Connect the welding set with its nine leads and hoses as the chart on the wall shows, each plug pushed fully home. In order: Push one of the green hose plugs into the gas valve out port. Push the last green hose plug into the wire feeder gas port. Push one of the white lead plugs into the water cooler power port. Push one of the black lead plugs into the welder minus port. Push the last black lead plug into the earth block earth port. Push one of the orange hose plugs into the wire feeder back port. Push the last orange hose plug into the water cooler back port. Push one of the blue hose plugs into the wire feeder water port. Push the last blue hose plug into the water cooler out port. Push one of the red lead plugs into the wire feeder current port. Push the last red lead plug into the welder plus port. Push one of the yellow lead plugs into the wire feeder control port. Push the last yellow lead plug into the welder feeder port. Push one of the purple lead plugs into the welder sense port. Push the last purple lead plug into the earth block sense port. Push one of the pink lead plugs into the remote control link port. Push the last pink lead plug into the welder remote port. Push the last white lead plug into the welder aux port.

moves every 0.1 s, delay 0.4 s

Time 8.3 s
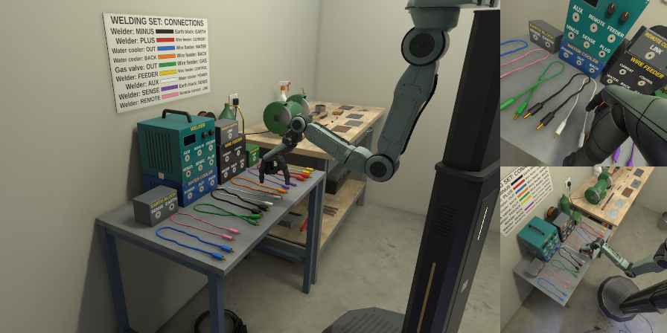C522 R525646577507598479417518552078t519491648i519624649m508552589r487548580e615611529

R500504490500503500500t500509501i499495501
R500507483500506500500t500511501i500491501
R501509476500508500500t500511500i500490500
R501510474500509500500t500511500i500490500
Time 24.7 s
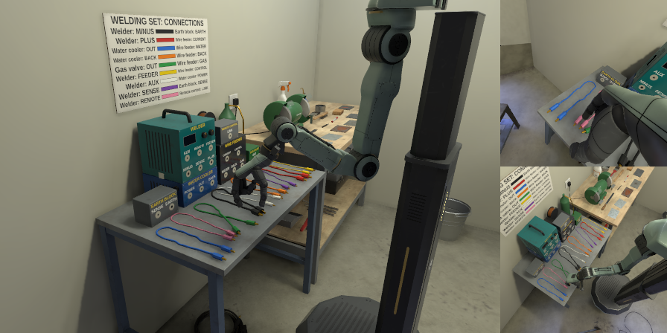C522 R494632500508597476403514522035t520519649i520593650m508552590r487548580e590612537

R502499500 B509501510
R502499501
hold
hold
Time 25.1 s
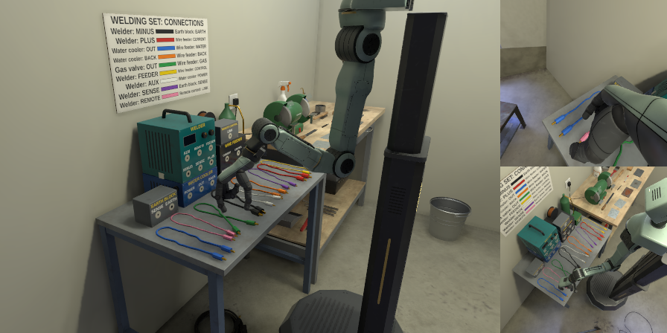C522 R484632494512597477402514510035t520519649i520593650m508552590r487548580e577612542

hold
hold
hold
hold
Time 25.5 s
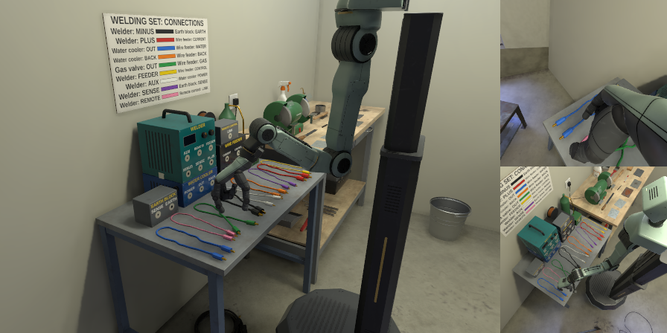C522 R484632493512597477401514509035t520519649i520593650m508552590r487548580e577612542

B500500500
R500496500e500496500
R499490500e500490500
R500482500e500483500
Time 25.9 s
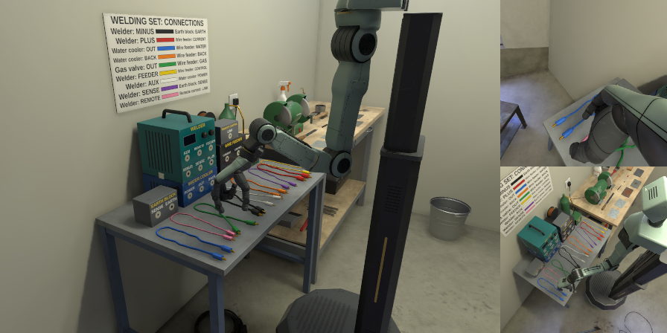C522 R484632493512597477401514509035t520519649i520593650m508552590r487548580e577612542

R501476500e499480499
R500475500e498479499
R500477500e499479499
R500478500e500479500
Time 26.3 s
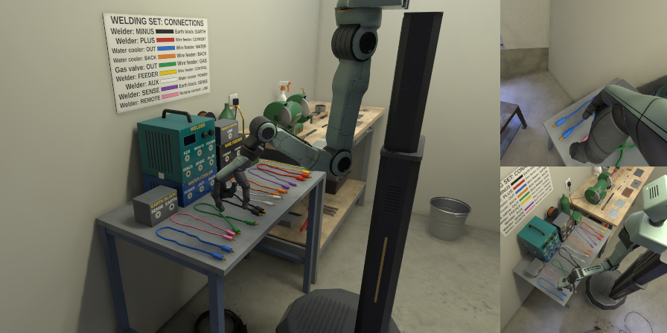C522 R484629493512597477401514509035t520519649i520593650m508552590r487548580e577608542

R500480500e500479500
R500480500e500479500
R500480500e500479500
R500480500e501480500
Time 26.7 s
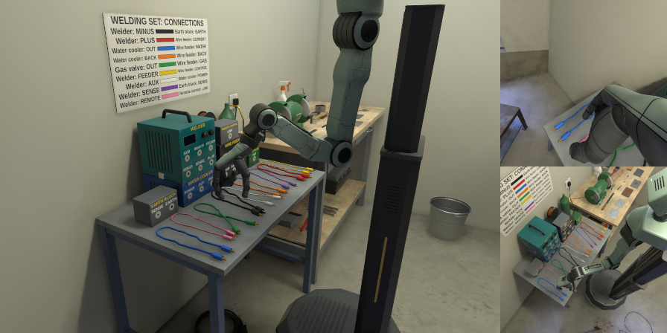C522 R484618493512597477401514509035t520519649i520593650m508552590r487548580e576599542

R500484500e502480501
R500491500e503485502
hold
hold
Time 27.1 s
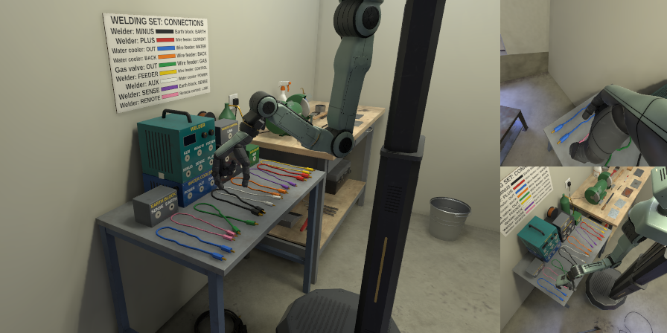C522 R484609493512597477401514509035t520519649i520593650m508552590r487548580e576590542

hold
hold
hold
Rt500497501i499505501
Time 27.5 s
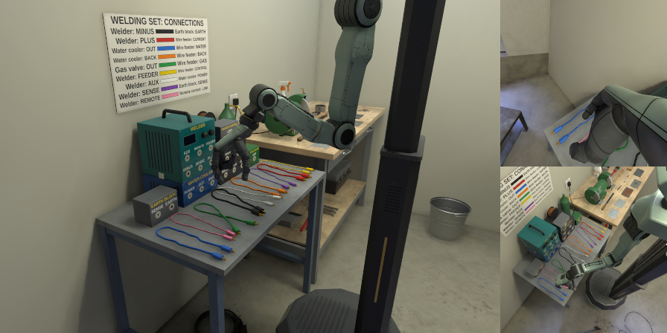C522 R484606493512597477401514509035t520519649i520593650m508552590r487548580e577586542

Rt500487501i499515501
Rt500477500i500523500
Rt500474498i501523498
Rt500481497i501517497
Rt500490498
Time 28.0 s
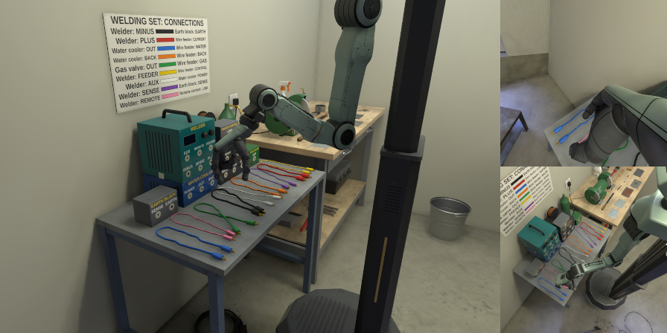C522 R484606493512597477401514509043t519514650i519600651m508552590r487548580e577586542

Ri500503499
hold
R500500501t500506501i500498500
R502505506499497500500t500510501i500495501
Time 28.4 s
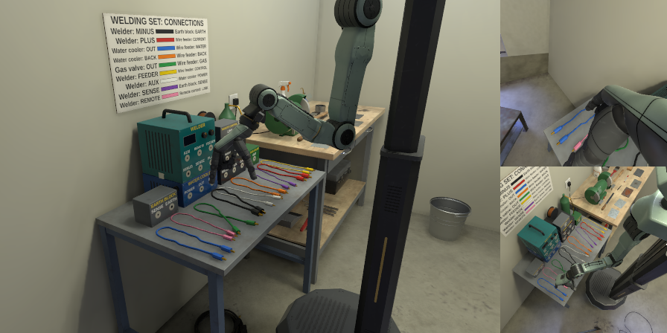C522 R484606493512597477401514509081t519488648i520624649m508552590r487548580e577586542

R504511511497492501500t500512501i500493501
R506520520495486502500t500511500i500491501
R508527528494482502500t500511500i500490501
R507530530493480501500t500511500i500490500
R505529529493480501500t500510496i500489500
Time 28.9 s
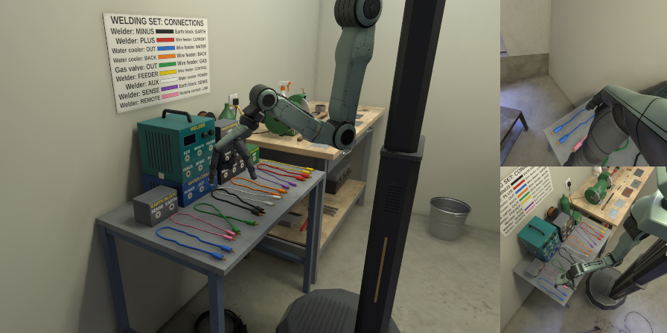C522 R484607495512596476401514505073t520495649i520621649m508552590r487548580e580586544

R504529529493480501500t500510489i499489496
R503529529493479500500t502510484i500489491
R501528529493478500500t501506487i501490485
R502529529493478499500t502506490i503491484
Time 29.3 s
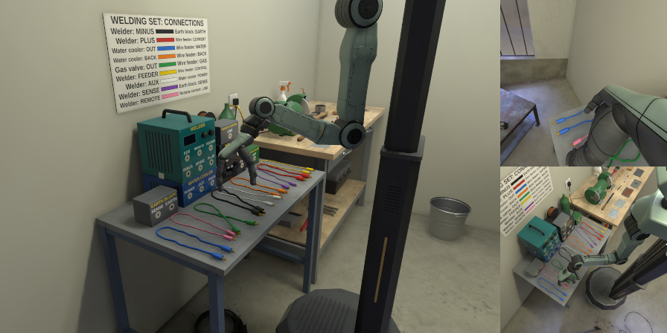C522 R488619506518594472404511476053t520508649i520608650m508552590r487548580e588586546

R504531528493478498500t501507495i502492490
R506532525494479498500t501508497i502491496
R509534521495481498500t500506499i501494499
R512537517496483497500t500506500i501495500
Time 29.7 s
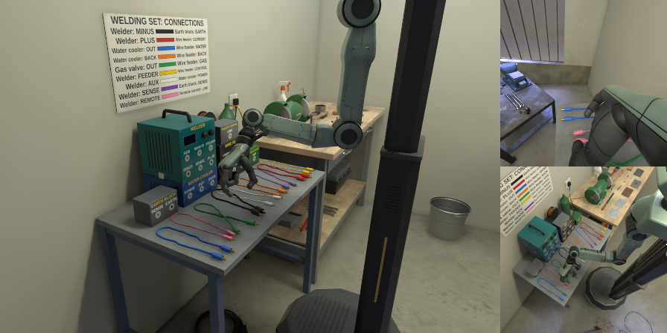C522 R490632519527591468417506445033t521520633i521593637m508552590r487548580e581586546

R512537511497487498500t500499500i501496499m500500499r500500499
R510535505498491499500t500497500i500499500
R507527501t500500499i500499500
R503517500501499500500t500501499i500498499
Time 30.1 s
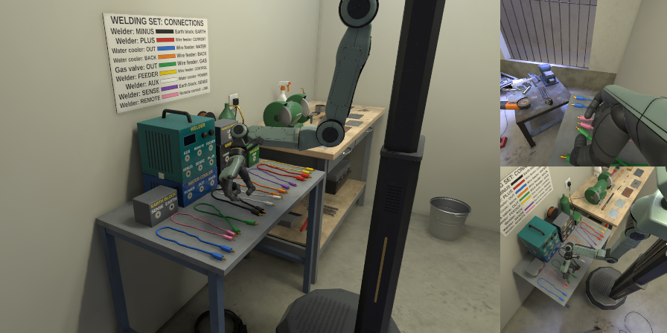C522 R494646529540586469437501422020t522529629i523583630m508552590r487548580e567585551

R502508500t501510497i501490496m500500498r500500498
Rt500501500i499500500m500500501r500500501
R500500500t500502500i500500501m500500501r500500501
Rt500498502i499506503
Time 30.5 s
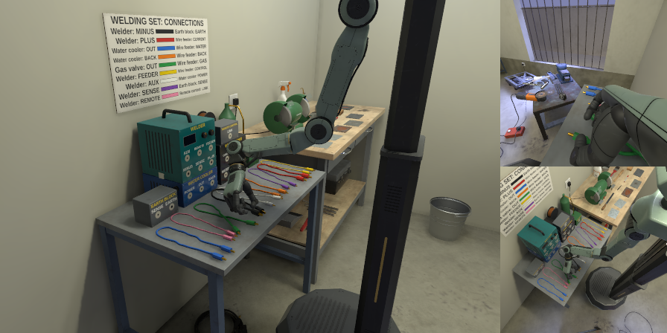C522 R498660531545585471446499416019t522529628i523581630m508552589r487548579e562583553

hold
hold
R499504500
R498509500
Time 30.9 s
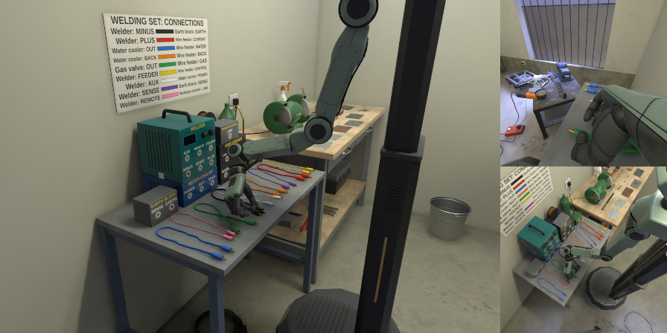C522 R499661531545585471446500416013t522533628i523578630m508552589r487548580e562583552

R498514500
R498517500
R499517500501499501500
R500514500
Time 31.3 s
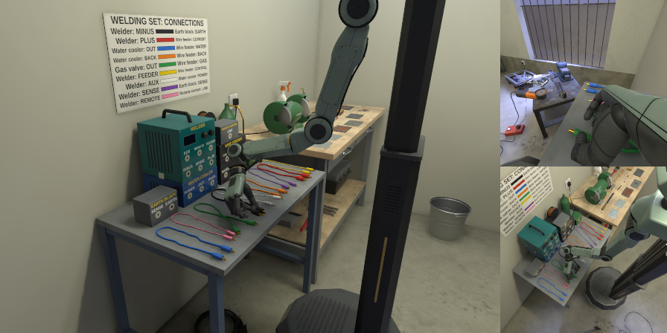C522 R498663531545585472446500416015t523532629i523581631m508552589r487548580e561583553

R501510500
R501506500
hold
R499501500
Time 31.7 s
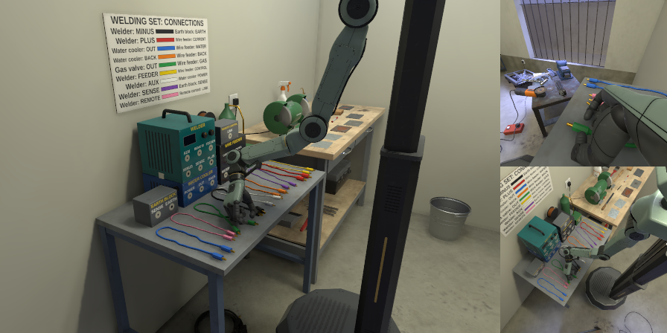C522 R498670531545585472447500415015t523532629i523581631m508552589r487548580e557582554

hold
R500500500
hold
hold
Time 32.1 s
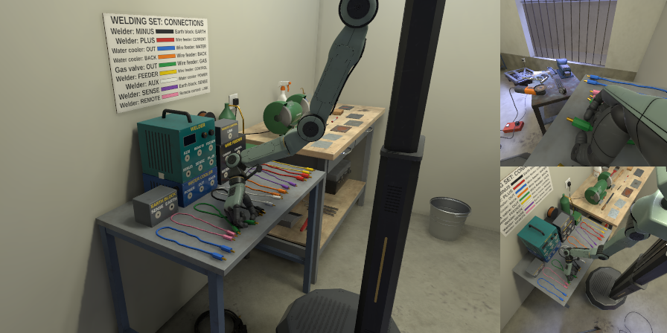C522 R498672531544585473447500415015t523532629i523581631m508552589r487548580e556582554

Rt499502500i500498500
Rt500505500i501495500
Rt500505500i501494500
Ri501494500
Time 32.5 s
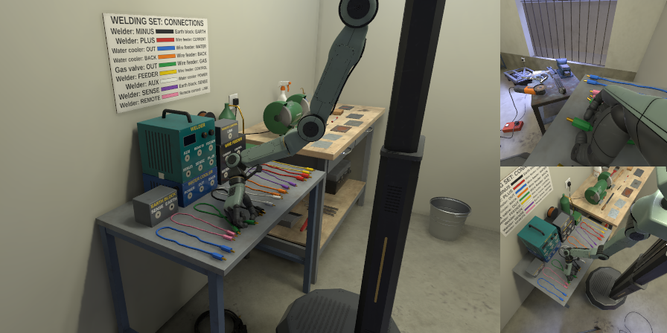C522 R498672531544586473447500415015t523532629i523581631m508552589r487548580e556582554

Ri500494500
Ri500495500
Rt499502500i500494500
Rt500502499i501496498
Rt501513494i503487493m500500497r500500497
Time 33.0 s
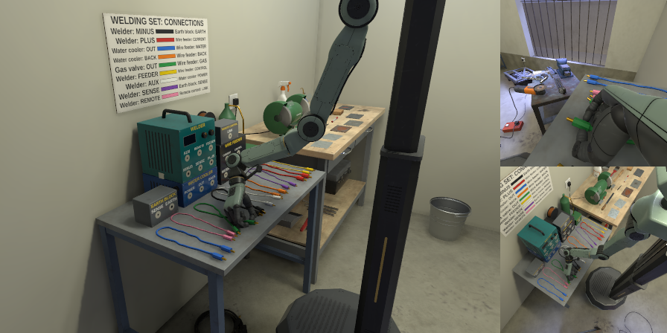C522 R498672531544586473447500415007t523537629i524574631m508552589r487548580e556582554

Rt503522488i505479486m500500496r500500496
Rt503525486i505477485
R499495500t503524487m500500496r500500496
R499490500i505478486m500500496
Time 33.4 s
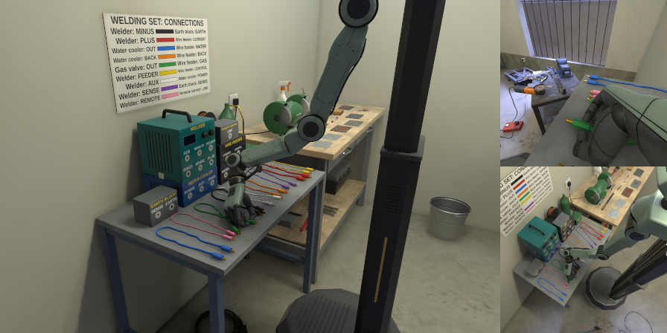C522 R498672531544586473447500415005t522537629i524570631m508552589r487548580e556582554

R499484501m500500496r500500497
R499480501m500500496r500501497
R499482501
R499487500m500500496r500501497
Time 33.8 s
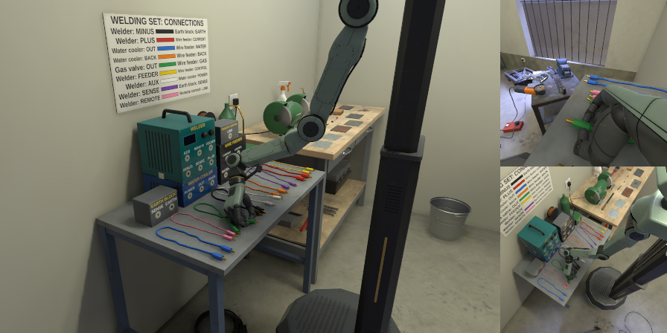C522 R497671531544586473447500415002t522539628i524569630m508552584r487548575e557582554

R500494500499500499500
Rm500501497r500501497
hold
hold
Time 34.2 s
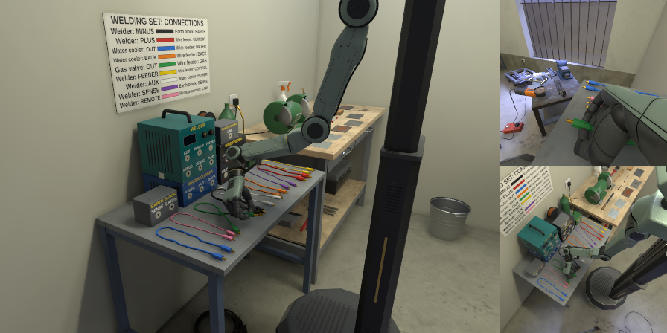C522 R497663531544586473447500415002t522539628i524569630m508552580r487549571e561583553

R500499500m500501499r500501499
hold
hold
hold
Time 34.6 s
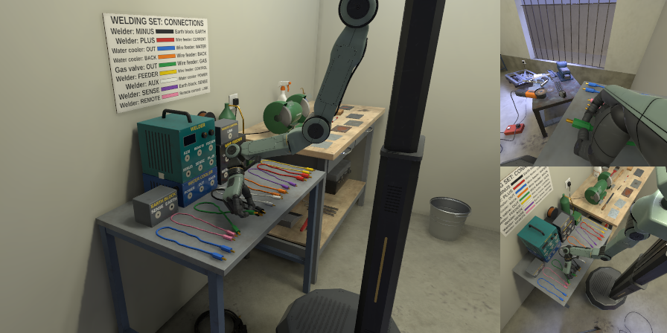C522 R497662531544585472447500415002t522539628i524569630m508553576r487551568e560583553

hold
R500499500500501500500
R499495500502503500500
R499489500504506500500
R499481499506511499500
